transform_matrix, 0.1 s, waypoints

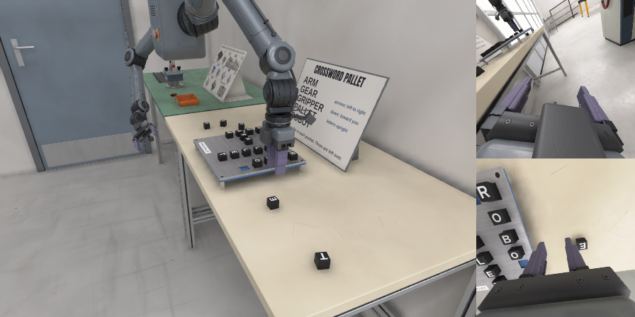R 102 -724 925, 0 0 -100, 0 -100 0, 38. L -192 -19 769, 8 -98 -20, -80 6 -60, 94. Base. Camera -263 -1388 1324, 32 84 -45, 93 -36 -2
right matrix: 1.000 0.004 -0.003 0.102 0.004 -1.000 -0.001 -0.724 -0.003 0.001 -1.000 0.925; gripper: 0.038
left matrix: -0.601 -0.795 0.081 -0.192 -0.207 0.057 -0.977 -0.019 0.772 -0.604 -0.199 0.769; gripper: 0.094
base: 0.000 0.000 0.000

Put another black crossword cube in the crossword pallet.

right matrix: 1.000 0.006 0.000 0.089 0.006 -1.000 0.003 -0.748 0.001 -0.003 -1.000 0.913
left matrix: -0.601 -0.795 0.081 -0.191 -0.207 0.057 -0.977 -0.019 0.772 -0.604 -0.199 0.769
base: -0.001 0.000 0.000
